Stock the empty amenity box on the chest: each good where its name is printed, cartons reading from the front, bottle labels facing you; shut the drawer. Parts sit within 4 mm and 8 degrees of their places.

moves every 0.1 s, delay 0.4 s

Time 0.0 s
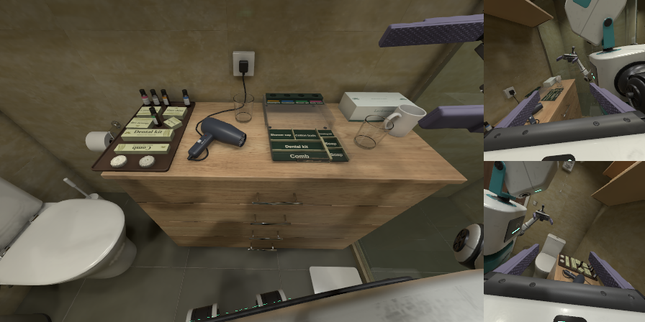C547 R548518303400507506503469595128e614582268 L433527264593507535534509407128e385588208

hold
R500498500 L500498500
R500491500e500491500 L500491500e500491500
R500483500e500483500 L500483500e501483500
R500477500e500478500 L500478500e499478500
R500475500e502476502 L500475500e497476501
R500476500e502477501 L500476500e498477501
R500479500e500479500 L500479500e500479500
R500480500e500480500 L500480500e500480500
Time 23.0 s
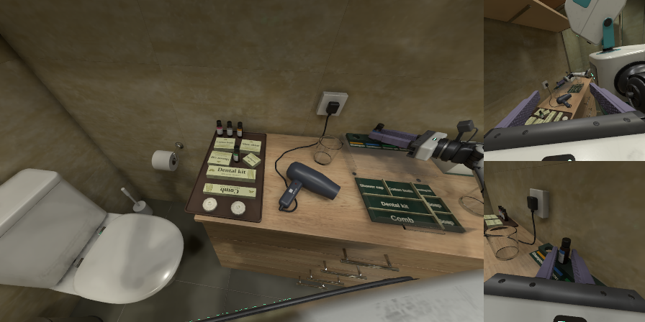C547 R629601380446529579583500556035e620575267 L433527264593507535534509406128e385589208

hold
R501499500497505498500
R502497501494511496500
R501494501491516495500
R501492501489520495500
R501491501490520496500
R500491501490518498500
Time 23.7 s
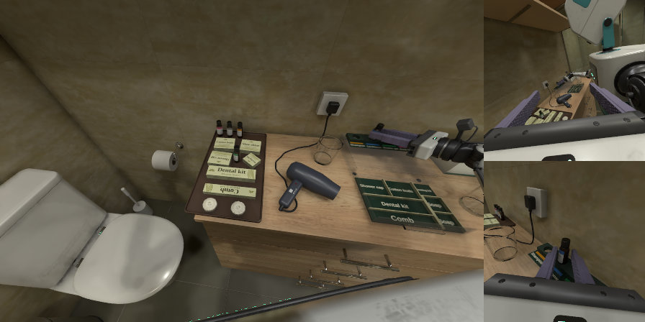C547 R629600380454534582587500549035e622576260 L433527264593507535534509406128e385588208

R500492501490517499500e518454497
R500492501490518499500e511461505
R500492500489518500500
R502492500491516501500
R504494500494512500500
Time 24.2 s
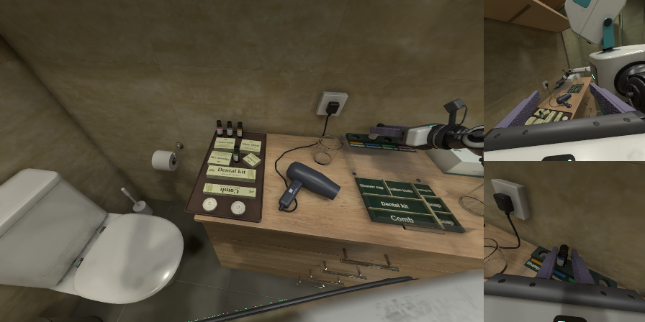C547 R630596381486553584599499516035e634559249 L433527264593507535534509406128e385589208

R502497500497507500500
hold
hold
hold
R500500500500500500481
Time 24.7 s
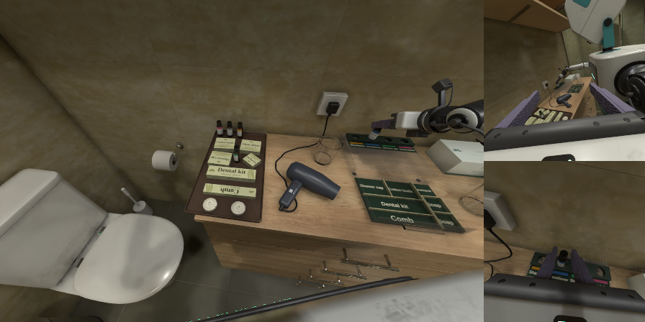C547 R630593381506563577600499493035e635551254 L433527264593507535534509406128e385589208

hold
R500500500
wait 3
R500500500499497501500
R499500500499492501496
R499500500500486500500
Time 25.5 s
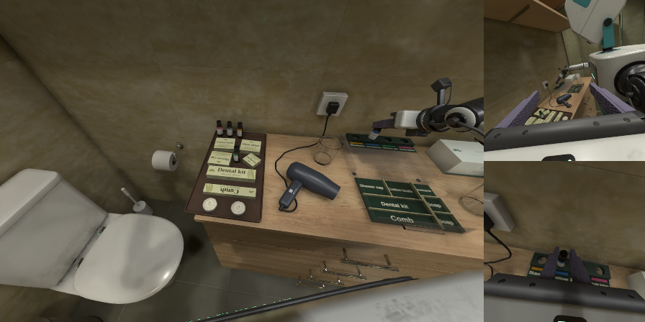C547 R630593381507564577600499492019e634551255 L433527264593507535534509406128e385589208

R499500500500481500500
R499500500500478500500
R498500500501476500500
R497500500501476500500
R497499500501477500500
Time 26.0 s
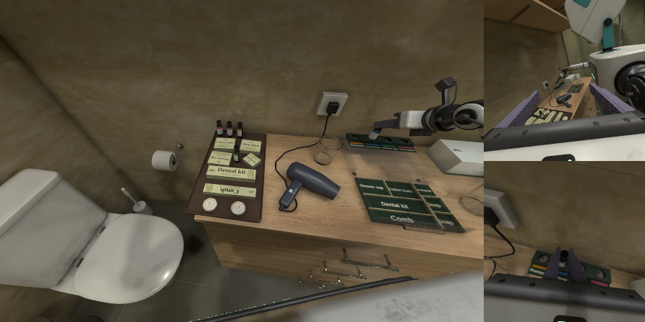C547 R630593381495564576600500507019e635551255 L433527264593507535534509406128e385589208

R496499500500481499500
R497500500500486499500
R498500499500491500500
hold
hold
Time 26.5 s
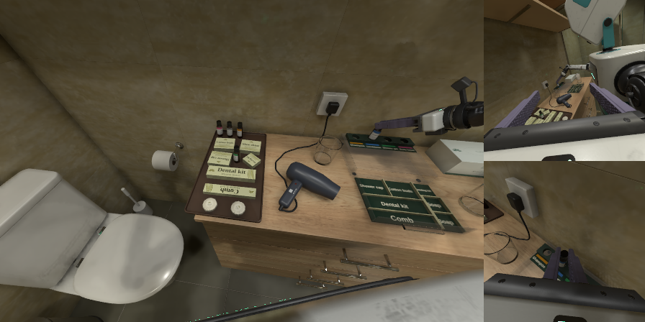C547 R629593381463563568588501548019e628559266 L433527264593507535534509406128e385589208

R500500500500500500500
hold
hold
R500499500500500500511
hold
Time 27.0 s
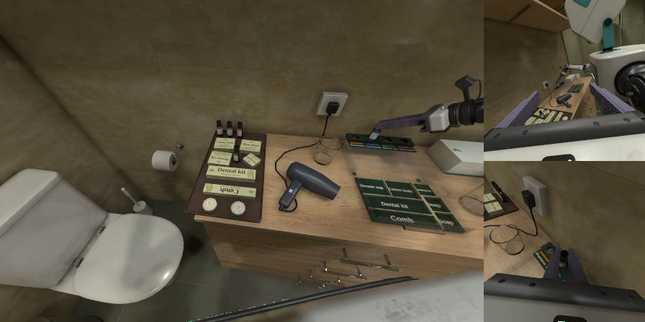C547 R628593381456564563582500557019e626559271 L433527264593507535534509406128e385589208

hold
hold
hold
hold
hold
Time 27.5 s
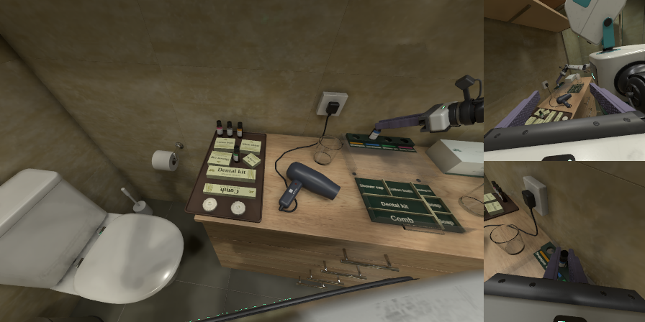C547 R628593381456564563582500557029e626559271 L433527264593507535534509406128e385589208

hold
hold
hold
R499490500
R497480501
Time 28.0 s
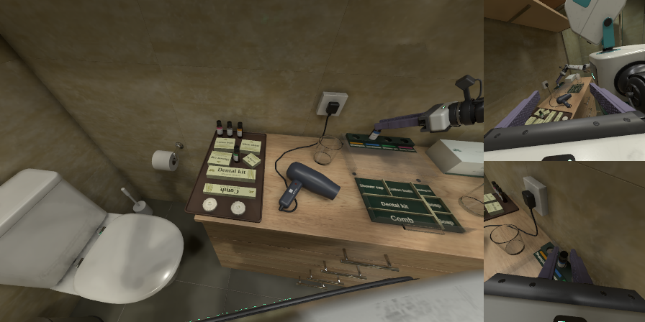C547 R629593381456564563582500557030e626559271 L433527264593507535534509406128e385589208

R487473502
R475472503
R464471504
R457471505
R455472505501499501500
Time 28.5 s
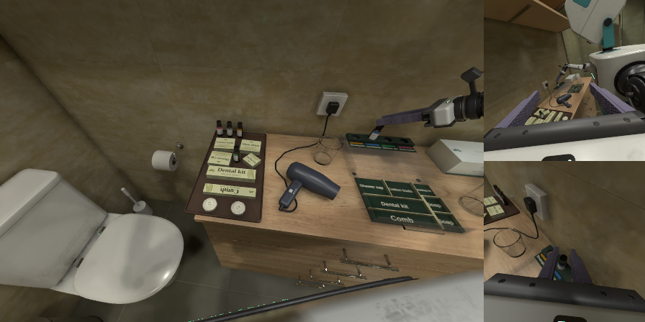C547 R626585381456564563582500557030e627556271 L433527264593507535534509406128e385589208

R455472505
R454473505
R452476506
R450484506e488506517
R448493506
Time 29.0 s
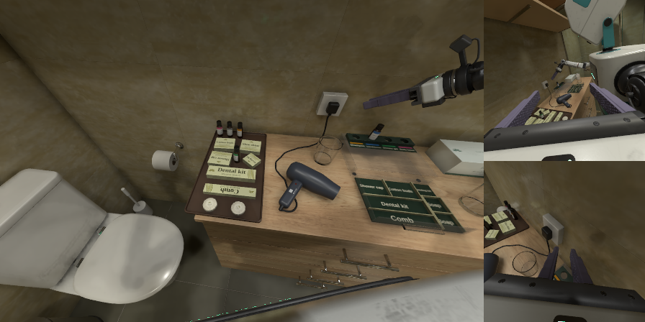C547 R604569383456564563582500558030e627554271 L433527264593507535534509406128e385589208

R447500507
R447502507501499501500
R448508506
R449513506
R450517506
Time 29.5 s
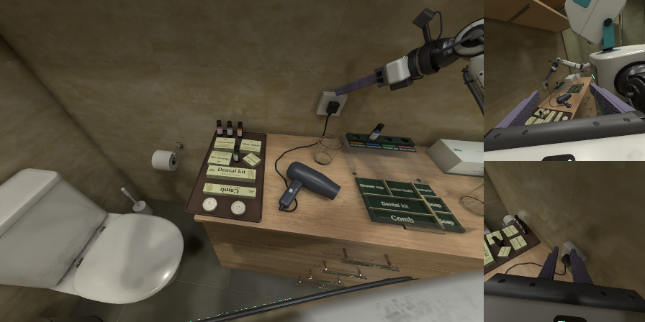C547 R576562387455564563582500558030e620556281 L433527264593507535534509406128e385588208

R450517506501499500500
R450518506
R450518506
R450518506
R451519506
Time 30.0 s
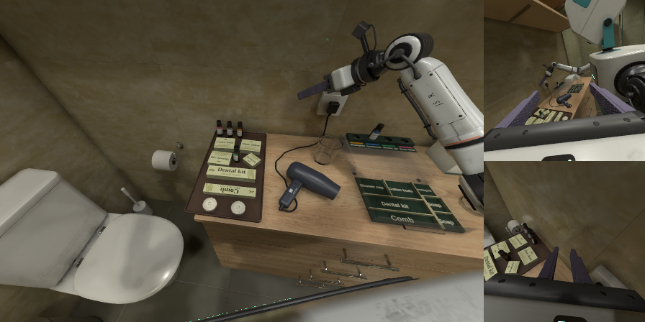C547 R550568390454563563581500559030e612561288 L433527264593507535534509406128e385588208

R451519506
R451519506
R450518506501499501500
R451519505
R451519505
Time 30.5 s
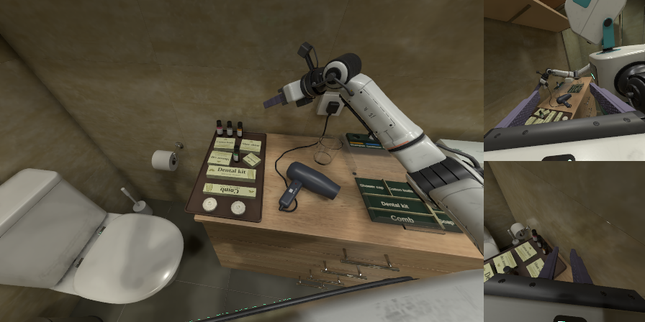C547 R520579393454563563581500559030e594568298 L433527264593507535534509406128e385588208

R452519506
R456517505
R462514504
R471511503
R479508503
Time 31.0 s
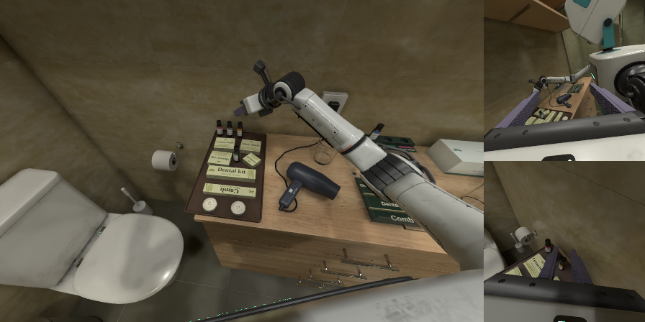C547 R492590397453562563580500560030e574571303 L433527264593507535534509406128e385588208

R489504502
hold
hold
hold
hold
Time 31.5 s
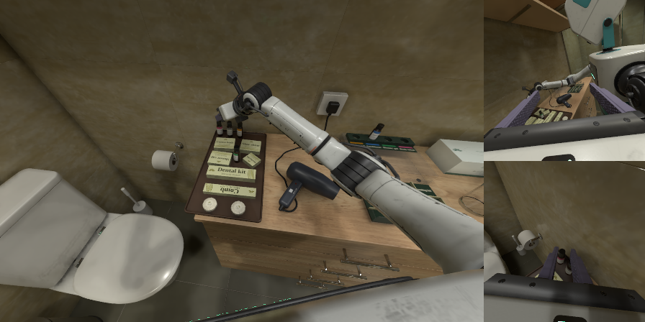C547 R478595398453562563580500560030e562571305 L433527264593507535534509406128e385588208

R495503504501499500500
R491506508
R491506508
R494506506
R496510504
R498513503
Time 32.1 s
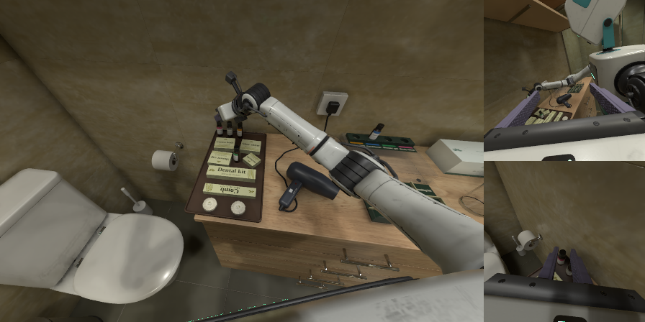C547 R476596399452561563580500561030e560571305 L433527264593507535534509406128e385588208

R499512502
R499508502
R499504501
hold
hold
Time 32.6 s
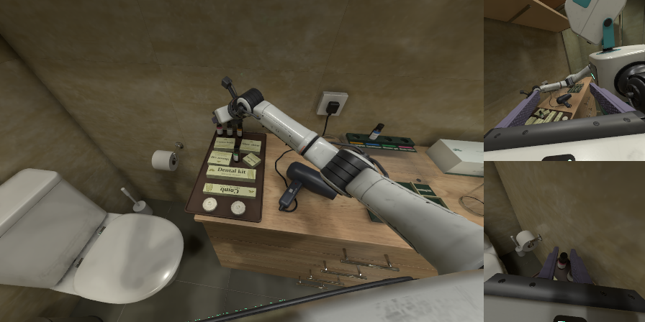C547 R474602402452561563579500561030e556571305 L433527264593507535534509406128e385588208

hold
R501500500500500500486
hold
hold
hold
hold
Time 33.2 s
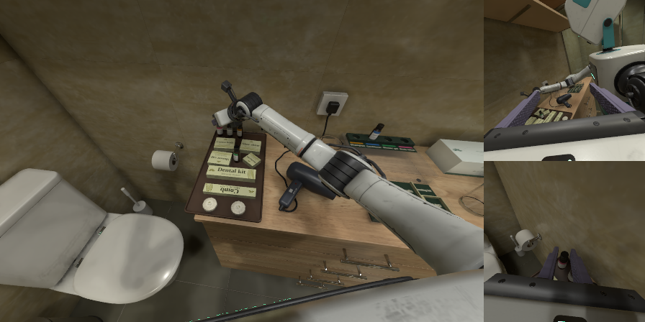C547 R474603402452561563579500561030e556571304 L433527264593507535534509406128e385588208

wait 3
R500489500
R501476500
R505464498
R511459494e511490505
R522459488499501500500e520495502
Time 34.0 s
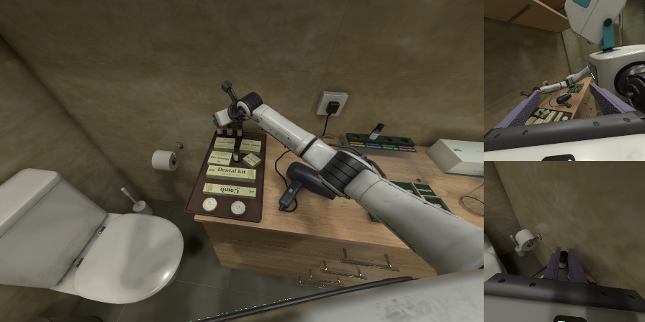C547 R474602402452561563580500561019e556571305 L433527264593507535534509406128e385588208

R533464483499502500500
R543477478500503500500
R550489475500503500500
R553495474499503500500
R554496474499503500500
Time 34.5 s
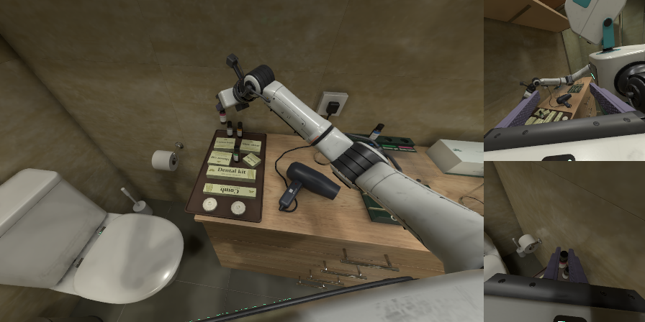C547 R483581398453561564581500559019e566567306 L433527264593507535534509406128e385588208

R554496475499504500500
R555496476499504500500
R556496478500503500500
R556497479500503500500
R556496480499504500500
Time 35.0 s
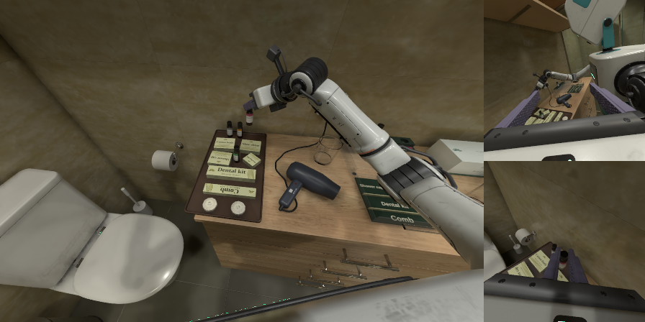C547 R509576385457561567584500554019e587571300 L433527264594507535534509406128e385588208

R557496482499504500500
R558496485499504500500
R559496487499504500500
R560496489500504500500
R558496491500504500500
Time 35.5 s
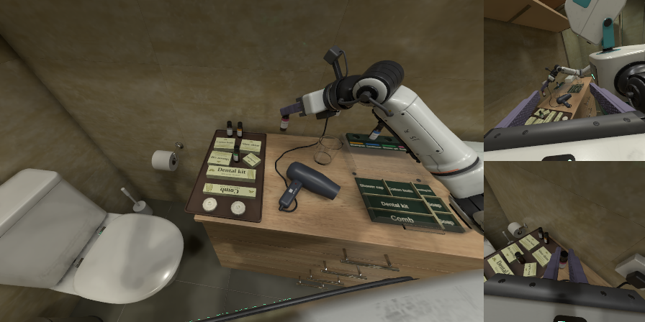C547 R543573372462561570588500548019e617567280 L433527264593507535534509406128e385588208

R547497494
R535497497500502499500e514430472
R530498498500502499500e505425477
R533497498500503500500
R546496500500504500500
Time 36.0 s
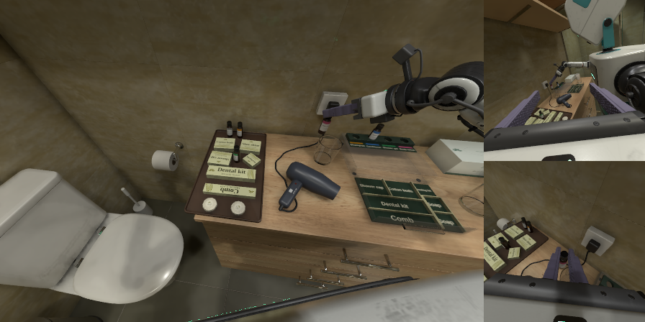C547 R573571367466561572591501542019e635545256 L433527264593507535534509406128e385589208

R557496501500504500500
R561496503500504500500
R560496505500504500500
R559497507500504499500
R558499508500504499500
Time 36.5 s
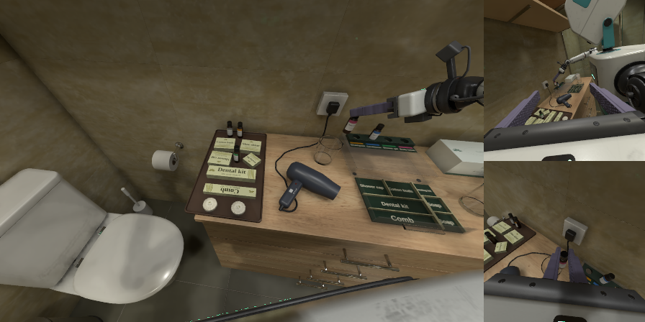C547 R596570367471561573593500537019e636519245 L433527264593507535534509406128e385589208

R557506509500504500500
R555514511500504500500
R553523512500503499500
R550528511500503499500
R545527510500504499500
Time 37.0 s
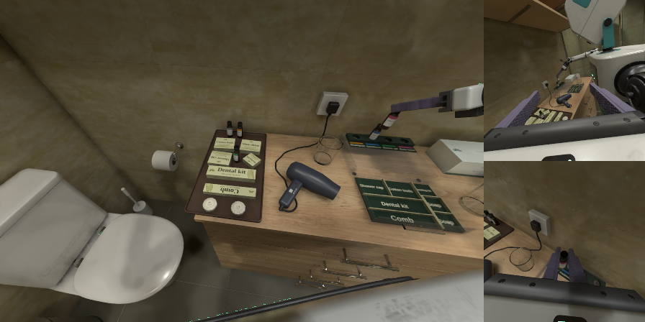C547 R628569371476561575595500530019e637525245 L433527264593507535534509406128e385589208

R538523509500504499500
R529518507
R521513505500502500500
R511506503
hold
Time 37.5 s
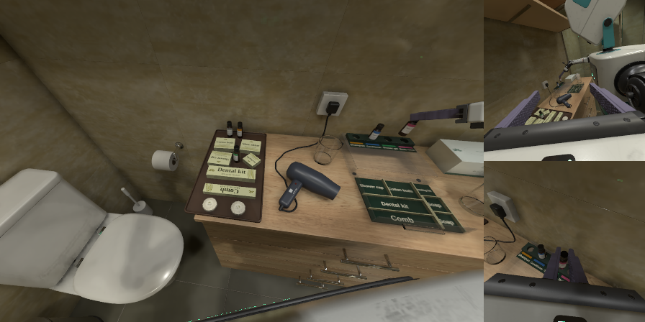C547 R652582376479561576597500526019e636537254 L433527264593507535534509406128e385588208

hold
hold
R500504498500500499500
R500508497
R500510498
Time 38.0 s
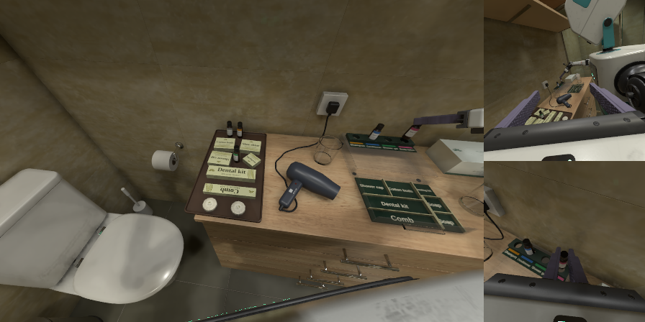C547 R659586378481561577597500524019e633545262 L433527264593507535534509406128e385589208

R500509500
R500508500
R500508500
R500506500
R500503500
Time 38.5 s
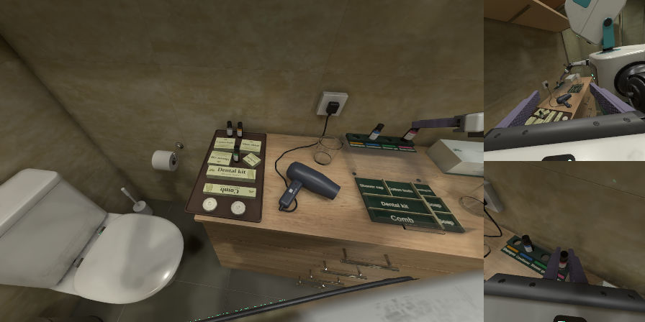C547 R659590377482562577597499524019e634545260 L433527264593507535534509406128e385588208

hold
hold
R500503500499500500511
hold
hold
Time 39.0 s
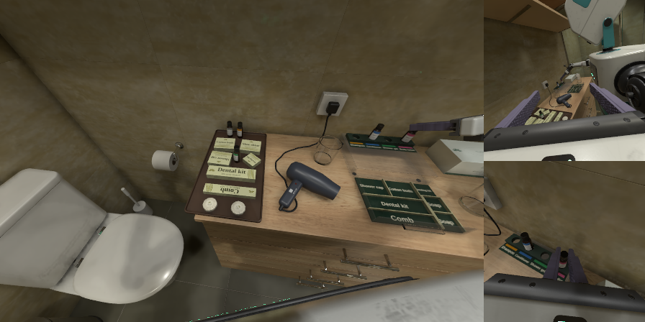C547 R659592377482561577597499523019e634546261 L433527264593507535534509406128e385589208

hold
hold
hold
hold
hold
R499488500
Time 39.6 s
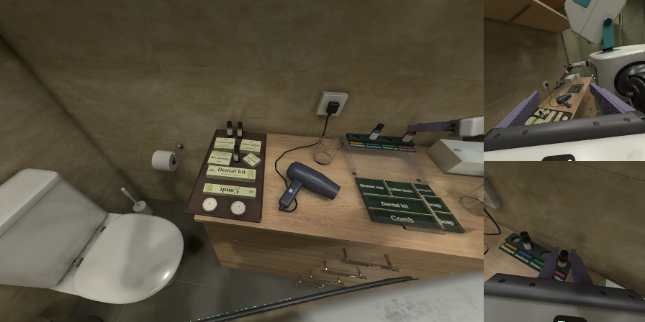C547 R659593377482562576597500523030e633546261 L433527264593507535534509406128e385589208

R495476501
R482473502
R466477503500501500500
R453480505
R445482505500501500500
R442483506
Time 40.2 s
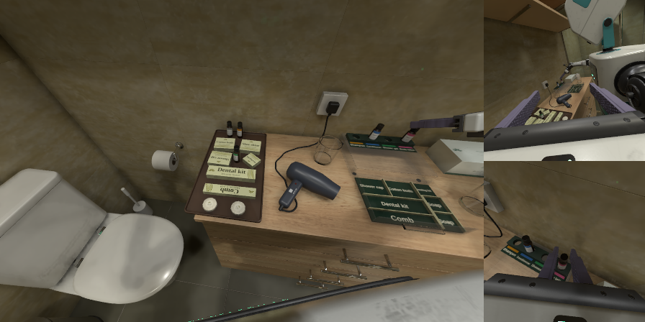C547 R657586377482562577597500523030e635543258 L433527264593507535534509406128e385589208

R441483506500501500500
R442482507
R442482507500501501500
R442483507
R442483507
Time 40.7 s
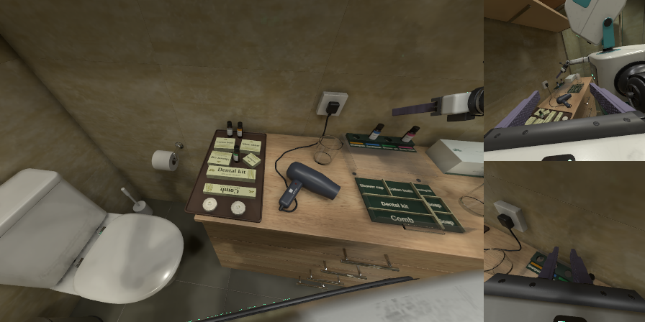C547 R630575380484562577598499521030e636536253 L433527264593507535534509406128e385588208

R442484506500501500500
R442487506
R441492507500501500500
R440499507500501500500
R441508507501501501500
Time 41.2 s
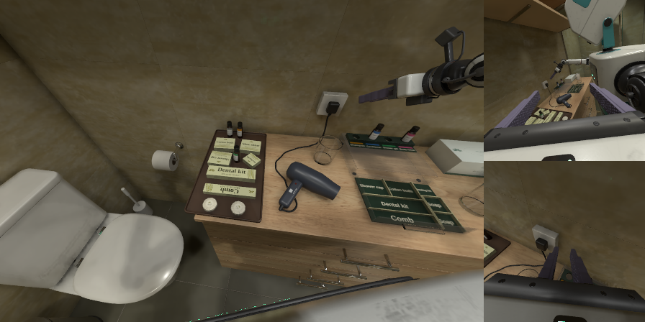C547 R598566383485562577598499520030e631547265 L433527264593507535534509406128e385588208

R443516506501501501500
R445522506500501500500
R445525506500501500500
R446527506500501500500
R447527505500501500500e464514521
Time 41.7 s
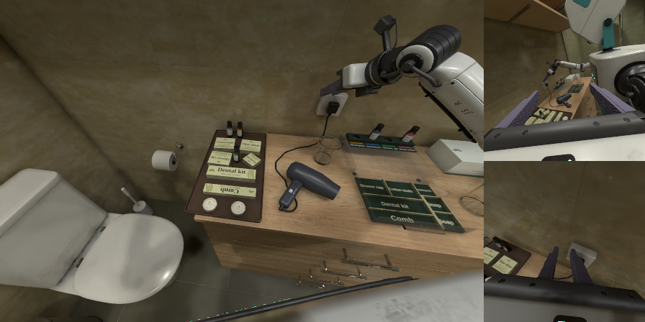C547 R568564386487562578598499518030e620555281 L433527264593507535534509406128e385588208

R446527505
R446527506500501500500
R446527506
R447526505501501500500
R452524504e466499512
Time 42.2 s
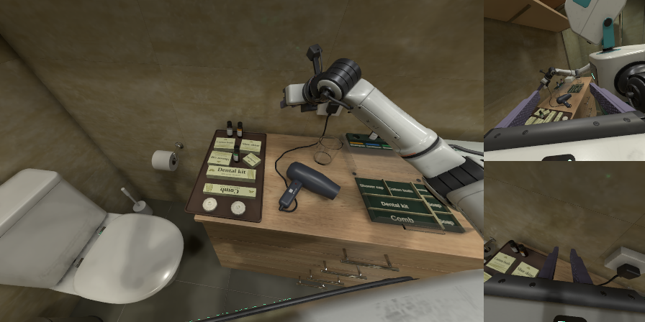C547 R538578390488562578599499515030e601565295 L433527264593507535534509406128e385588208

R459521504e474487513
R469515504e480486511
R477512502500500501500e484489508
R489506501e492493505
R497501500
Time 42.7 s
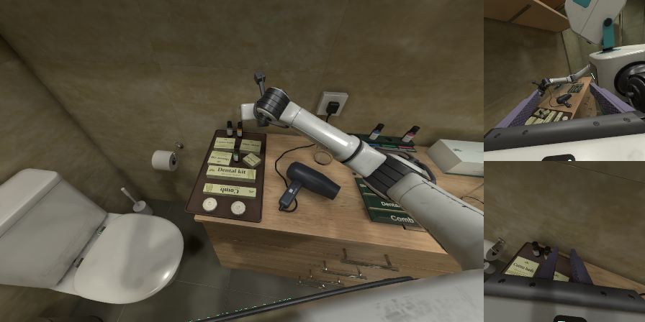C547 R509592392490561578599499513030e579570303 L433527264593507535534509406128e385588208

hold
R500500500
R500500501
R499501506e496493504
R498501512499501500500e493487506
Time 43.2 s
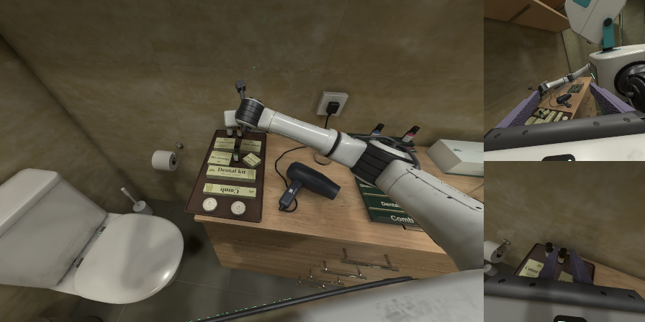C547 R499598394490561579599500513030e572565306 L433527264593507535534509406128e385589208

R497501512e492490505
R498502509
R499508506
R500511504e499499500
R500512502e499497501
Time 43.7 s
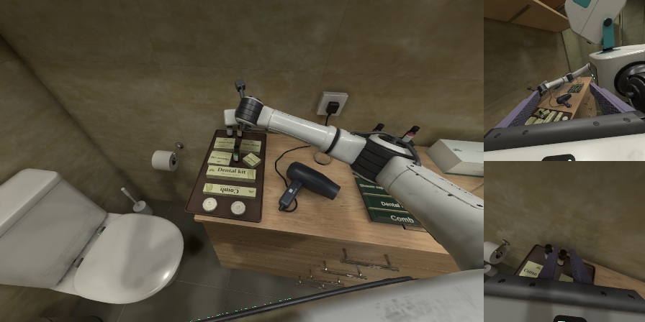C547 R498598397491562578599500512030e570562308 L433527264593507535534509406128e385589208

R500508502e500497501
R500505501e500498501
hold
hold
R500500500
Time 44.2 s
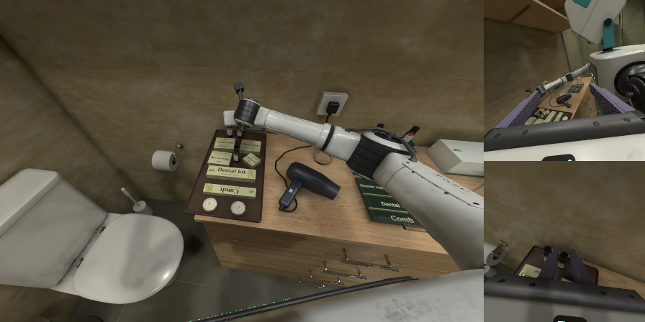C547 R498602399491562578599500512030e569561308 L433527264593507535534509406128e385589208

R500500500500500500486
hold
hold
hold
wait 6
R500490500
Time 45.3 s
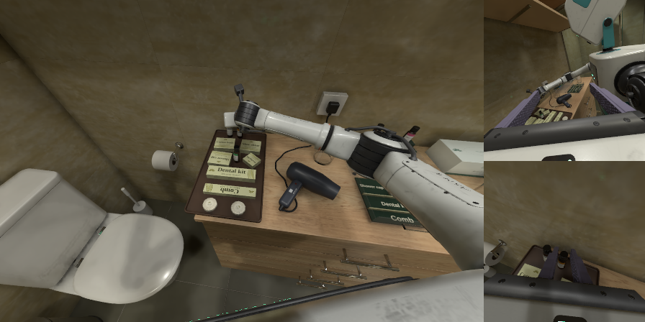C547 R498603400490562578599500512030e569561309 L433527264593507535534509406128e385588208

R501479499
R508472494500498500500
R517471487500497500500
R529477479500496500500
R538484473499495500500
R542487471499493500500
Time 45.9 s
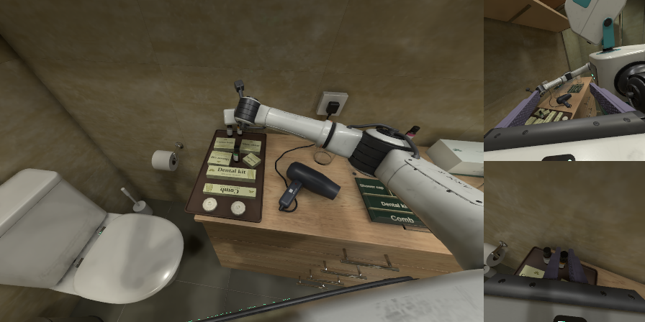C547 R498598399490562578599500513019e572558309 L433527264593507535534509406128e385588208

R543488471499493500500
R544488472499493500500
R544488473500493500500
R545487476500493500500
R546487478499493500500e544480459
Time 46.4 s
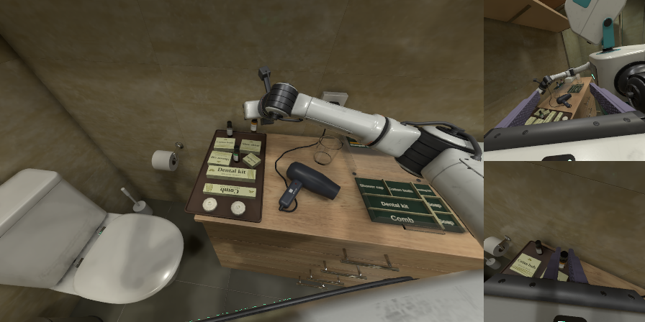C547 R516586386482562577597500523019e598554301 L433527264593507535534509406128e385589208

R548487481499493500500
R549487484500492500500
R549487488500492500500
R550487493499492500500
R550488498499492500500
